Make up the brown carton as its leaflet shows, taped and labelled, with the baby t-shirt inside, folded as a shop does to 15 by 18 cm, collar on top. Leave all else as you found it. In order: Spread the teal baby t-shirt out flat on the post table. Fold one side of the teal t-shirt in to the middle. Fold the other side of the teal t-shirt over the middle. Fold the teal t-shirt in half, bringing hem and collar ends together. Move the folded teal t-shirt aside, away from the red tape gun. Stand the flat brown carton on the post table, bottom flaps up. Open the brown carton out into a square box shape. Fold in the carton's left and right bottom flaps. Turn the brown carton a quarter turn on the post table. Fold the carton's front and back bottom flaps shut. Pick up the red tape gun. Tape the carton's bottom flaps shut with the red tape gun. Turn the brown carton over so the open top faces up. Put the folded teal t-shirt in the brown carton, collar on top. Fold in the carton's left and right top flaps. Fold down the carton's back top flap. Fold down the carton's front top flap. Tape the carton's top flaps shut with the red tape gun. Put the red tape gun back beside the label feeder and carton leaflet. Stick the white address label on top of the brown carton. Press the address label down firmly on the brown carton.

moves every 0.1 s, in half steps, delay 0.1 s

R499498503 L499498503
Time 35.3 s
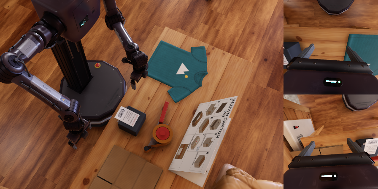C565 R432864361500600500551500586110e382744391 L501885451500600500551500586110e464853531

B503503500
B510510500
B519520500
B528530500
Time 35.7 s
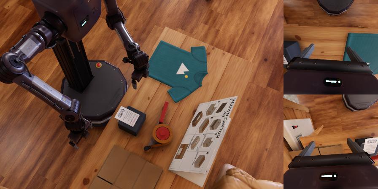C565 R437864362500600501551499586110e388744393 L506885453500600500551499586110e470853533

B536538500
B540543500
B542544500
B541543500
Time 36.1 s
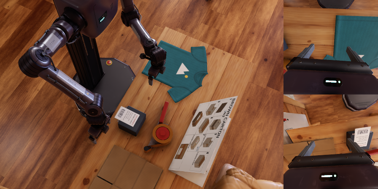C565 R463863370500600500551500586110e412744400 L531885460500600500551500586110e494853539

B538540500
B532534500
B525526500
B516517500
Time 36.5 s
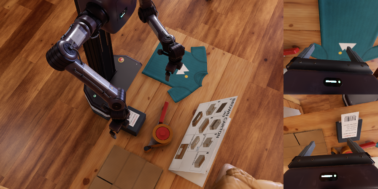C565 R483864375500600500551500586110e432744405 L552885466500600500551500586110e514853545

B507507500
hold
hold
hold
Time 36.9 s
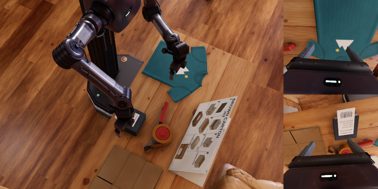C565 R484864376500600500551500586110e434744406 L553885466500600500551500586110e516853546

hold
hold
hold
hold
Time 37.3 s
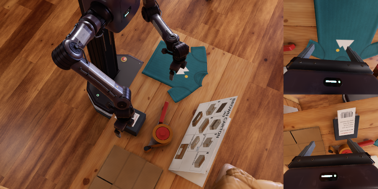C565 R485864376500600500551500586110e435744406 L554885466500600500551500586110e516853546

hold
hold
hold
L504498499499502498500
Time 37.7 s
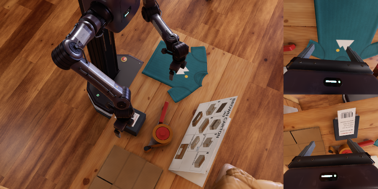C565 R485864376500600500551500586110e435744406 L553885466500600500551500586110e516853546

L509492490495504493500
L517484477493508486500
L527474461490514476500
L534466446485522469500
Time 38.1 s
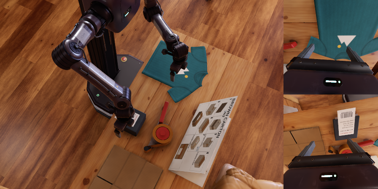C565 R485864376500600500551500586110e435744406 L557882461511599495556498583110e521852545

L536456432481528464500
L534446420477532459500
L529438414475538454500
L518436407475546454500
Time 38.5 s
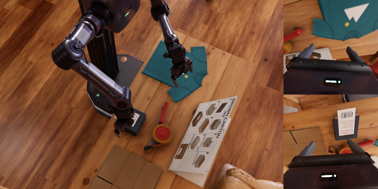C565 R485864376500600500551500586110e435744406 L565871443536590475573490568110e533848544

L503436406475552454500e571460492
L488444411478558455500e580450493
L477460423484562459500e579444496
L469480441491566463500e576438499
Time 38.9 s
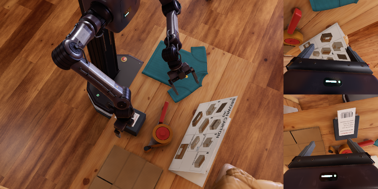C565 R485864376500600500551500586110e435744406 L563860423546569444588470535110e549837543

L469502464500566468500e575430502
L474526492510564475500e572422505
L488548521521560480500e565418509
L509564550529554486500e560412513
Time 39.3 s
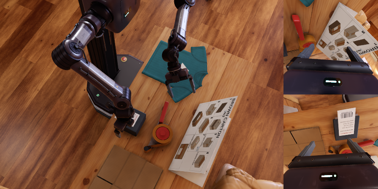C565 R485864376500600500551500586110e435744406 L558865420529566430586451490110e565821544

L532572580536546494500e553410518
L553568604542534498500e545410520
L569560626545524501500e537412521
L580546639549514506500e529416524
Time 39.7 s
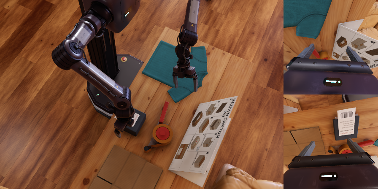C565 R485864376500600500551500586110e434744406 L569880441514583447577457453110e575801550

L584528649548504509500e521422524
L582512649544496510500e516426526
L573498644540490511500e510434524
Re506502498 L563488633536486511500e505442520
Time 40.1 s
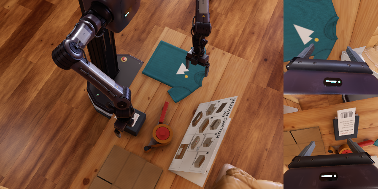C565 R485864376500600500551500586110e434745406 L587884472507597477580481444110e579785557

L552482618531484510500e504450518
L541478600526484508500e500458513
L530480581520486508500e499468509
L519484561515490505500e499476509
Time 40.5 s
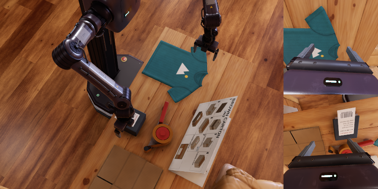C565 R485864376500600501551500586110e434745406 L596880494502600496587497451110e579776562

L511486538508494504500
L503494520505496502500
L500498506
hold
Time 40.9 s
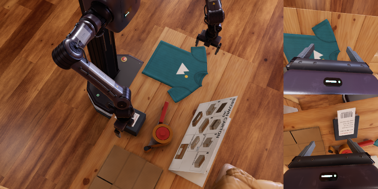C565 R485864376500600500551500586110e434744406 L598878499500600500589500454110e579774563

hold
hold
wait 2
L498498505
hold
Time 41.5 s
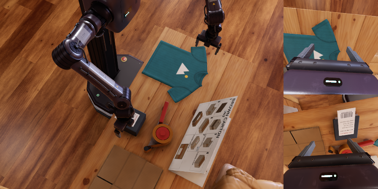C565 R485864376500600500551500586110e434744406 L597878499500600500589500454110e579774563

L499498504
hold
hold
R505494509500496500491
R512490517500492500483
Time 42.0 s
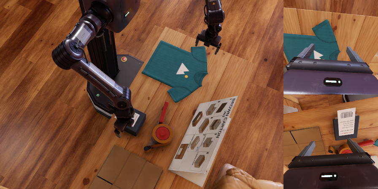C565 R485863376500600501550500587110e435744406 L598878500500600500589500454110e579774563

R524482527500488500500
R534476537500482500474
R545470544500476500500
R552466552500472500483
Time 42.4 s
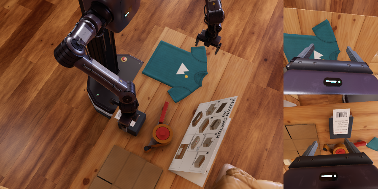C565 R493859383500600501538500593084e438741407 L598878500500600500589500454110e579774563

R558462556500468500500
R561460559500466500492e536486506
R562460561500466500500e530498500
R562460561499468498491e531502498
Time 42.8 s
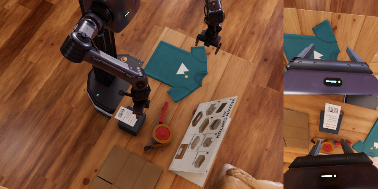C565 R506851395499600500514500599067e444738409 L598878500500600500589500454110e579774563

R558462556500470500500e535502496
R554466553500470500491e537506496
R548470547500474500500e533512493
R539474539500478500491e530508496
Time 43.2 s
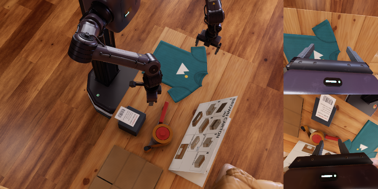C565 R517844405500600500493500600049e449738409 L598878500500600500589500454110e579774563

R527480529502486499500e525502500
R517488517500492500500e519502500
R507494508499496498500
hold
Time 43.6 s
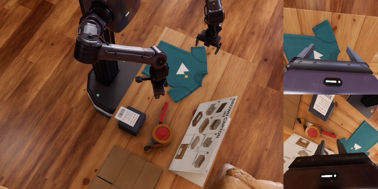C565 R523841411500600500484500599040e453739408 L598878500500600500589500454110e579774563

hold
R498498501500500500500
hold
hold
R496498499
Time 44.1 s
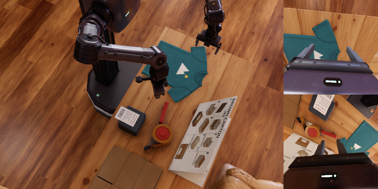C565 R523841410500600500484500599040e453740408 L598878500500600500589500454110e579774563

R492496490499500498500
R487496481499502496500
R483496474
R478494467501504496500e476502498
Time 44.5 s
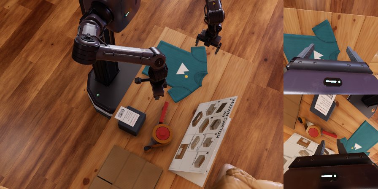C565 R521840407502600499484501599040e449740407 L598878500500600500589500454110e579774563

R474494462500504494500e467504497
R468498458499504492500e460510495
R464502457501504491500e456516494
R460504459503504490500e452520496
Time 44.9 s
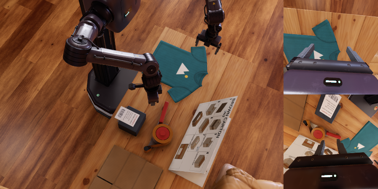C565 R515840398507600500487501599040e439743406 L598878500500600500589500454110e579774563

R459510461503502490500
R457518466505500490500
R457526475507500489500
R462534483508498487500e447548495
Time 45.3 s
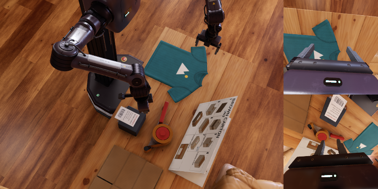C565 R507843390515599504488498599040e425751405 L598878500500600500589500454110e579774563

R469542496510494486500e452554496
R479550512510490486500e456564494
R490556527511490483500e466574495
R504554535516494484500e477578493
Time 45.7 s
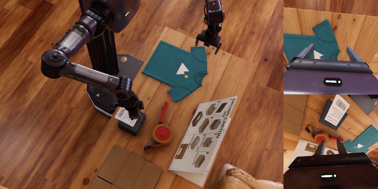C565 R501854390525596513482491598040e415766404 L597878500500600500589500454110e579774563

R516548539520500485500e485580493
R527542546523504486500e495586493
R540538554525502487500
R552536564525498487500e524590490
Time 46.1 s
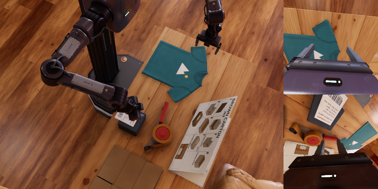C565 R506864398536589528480478596040e414783403 L598878500500600500589500454110e579774563

R562534574524496490500e538580489
R573524582521490488500e553578488
R577518592519486489500e564570488
R578512596518482492500e573562491
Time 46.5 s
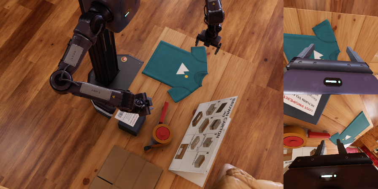C565 R521871415541579545473463589040e423799401 L598878500500600500589500454110e579774563

R577506598514478493500e588550491
R573502600509474495500e592532491
R568496599505472496500e601518492
R561494595501470497500e605508497
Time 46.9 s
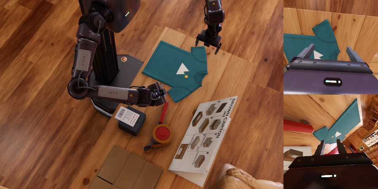C565 R536873434536573558458457580040e437805399 L598878500500600500589500454110e579774563

R552494588495468498500e606494501
R544492578489468500500e601482505
R536492566485470501500e603472509
R529496553483470500500e598462513
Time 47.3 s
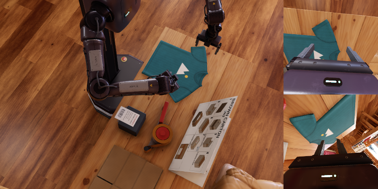C565 R549872454520575563438460567040e465803400 L598878500500600500589500454110e579774563

R525496540479470501500e589450518
R521496524475474502500e582446522
R518496511473476501500e579442525
R516498499471478502500e572442530
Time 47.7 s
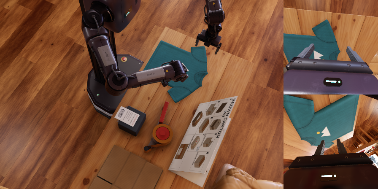C565 R555871462507585553424470558040e482791404 L598878500500600500589500454110e579774563

R517494488470482500500e561442530
R516492480470484500500e553442530
R515488471470486500500e545446533
R516486467472488499500e540446535
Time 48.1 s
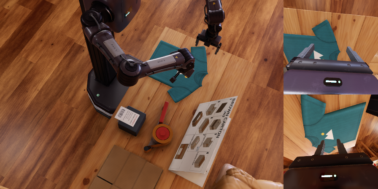C565 R559871458500594533417482553040e493778410 L598878500500600500589500454110e579774563

R515484465474488498500e536448536
R515482463474490498500e528454533
R511482464477494500500e523466528
R510482469480496498500e520470527
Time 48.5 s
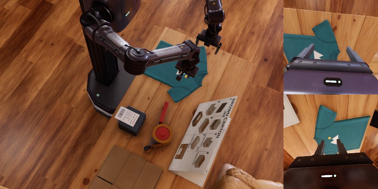C565 R563867450499599513413493548040e499768417 L598878500500600500589500454110e579774563

R509482471485496499500e517472526
R507484477487496498500e514480521
R505488483489498500500e510488516
R501494491494500500500e508494512
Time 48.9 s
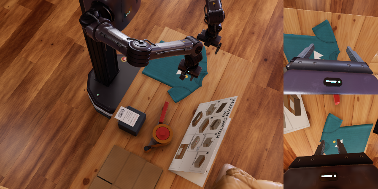C565 R565864444500600502411499546040e501763420 L598878500500600500589500454110e579774563

R499496496
hold
hold
hold
hold
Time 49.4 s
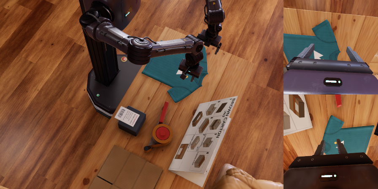C565 R566863443500600500411500546040e501762421 L598878500500600500589500454110e579774563

R496498499
R494498500
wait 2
L498498501500500500492
R498504501 L498502501
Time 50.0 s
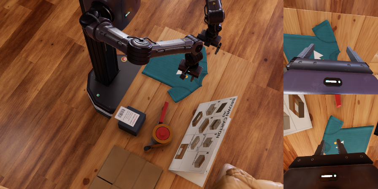C565 R565863443500600500411500546040e501762421 L598878500500600500589500454110e579774563

R498510501 L496506501500500500484
R498520501 L496512501
R501528502 L496516501499500498489
R501538502 L496522499
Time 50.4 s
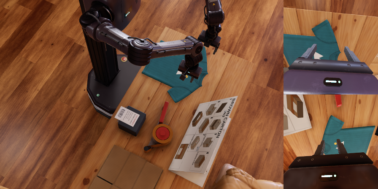C565 R565867444500600500411499546040e501763421 L598880500500600500589500454087e579775563

R501544502 L496526499500500500492
R501550502 L496530501
R503554501 L496532501500500500493
R503556501499498498500 L494534500
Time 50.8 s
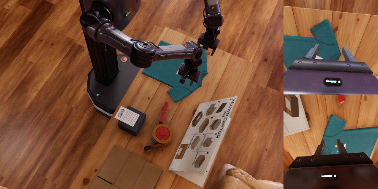C565 R566879444500600500411499546040e505772422 L597888500500600500589500454071e580779561

R501556502e519532519 L494534500499500498492
R501556502e520534521 L494534502e501518485
R503554503e515546514 L496532501500500500492e498518482
R503550501e511550513 L496530499e498518482
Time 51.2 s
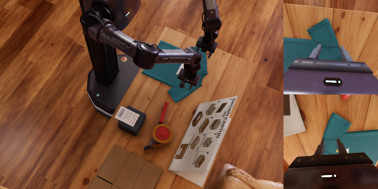C565 R567891444500600500411500545040e508779425 L596896500500600500589500454055e579783559

R500546500 L494528500500500500492
R501538502 L496524501
R499532503e503540509 L494520502497500499493
R499522503e503532508 L496512501
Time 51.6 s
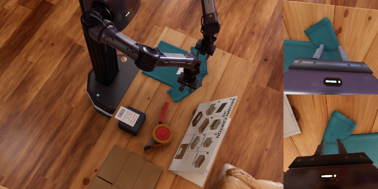C565 R568900445500600500411500545040e509787427 L596901500500600500589500454040e579786558

R497514499e503518508 L496506501500500500500
Re505510507 L497502499
hold
hold
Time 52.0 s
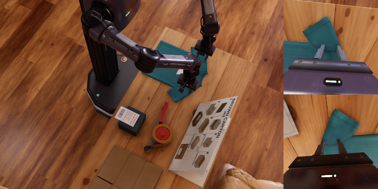C565 R568903445500600500411500545040e509789427 L596903500500600500589500454040e579787557

R496500501
hold
hold
L497496499
hold
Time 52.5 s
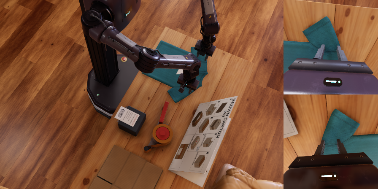C565 R568903445500600500411500546040e509790427 L596903500500600500589500454040e579787557

hold
L497498499
hold
hold
L498500501
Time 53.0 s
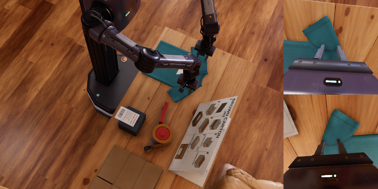C565 R568903445500600500411500546040e509790427 L596902499500600500589500454040e579787557

R498502501 L498502501
R498504501 L498504501
R496506499 L498504501
R497504499 L498504501
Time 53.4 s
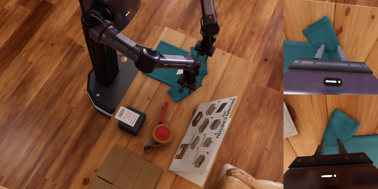C565 R568904445500600500411500545040e509790427 L596903500500600500589500454040e579788557

R498504501
R496504501 L496502501
R496504501 L496504501
R497504499 L498504501
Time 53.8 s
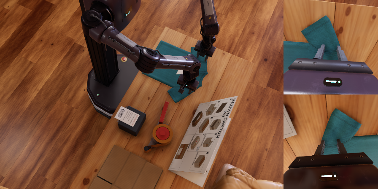C565 R568905445500600500411500546040e509791428 L596904500500600500589500454040e579788557

R498504501 L498504501
hold
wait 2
R497502499500500500496 L498500501500500500495
L498502501
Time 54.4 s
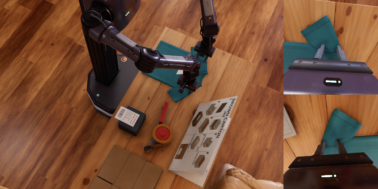C565 R568905445500600500411500546040e509791428 L596905500500600500589500454040e579789556

hold
R496504501
hold
hold
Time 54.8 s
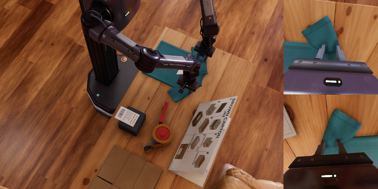C565 R568905445500600500411500546036e509791428 L596905500500600499589500454035e579789556

R498502501500500500496 L498502501500500500496
hold
R497504499499500498496 L498502501500500500496
hold
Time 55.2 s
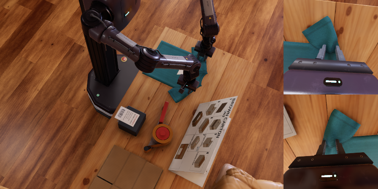C565 R568905445500600500411500546028e509791428 L596905500500600500589500454028e579789556

R496504499500500500495 L498502501499500498496
hold
R496504499500500500496 L498502501500500500496
hold
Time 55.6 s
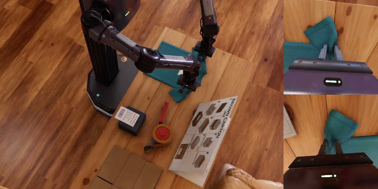C565 R568905445500600500411500546024e509791428 L596905500500600499589499454024e579789557

R497504499500500500496 L498504501502500499495
hold
R496504499500500500496 L498502501500500500496
hold
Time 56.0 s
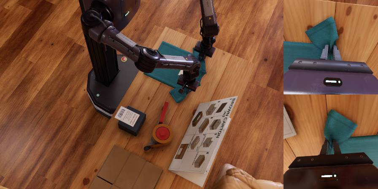C565 R568905445500600500411500546012e509792428 L596905500500600500589500454012e579789556

R497504499498500501497 L498502501500500500497
hold
R496504501500500500497 L498504501500500500497
hold
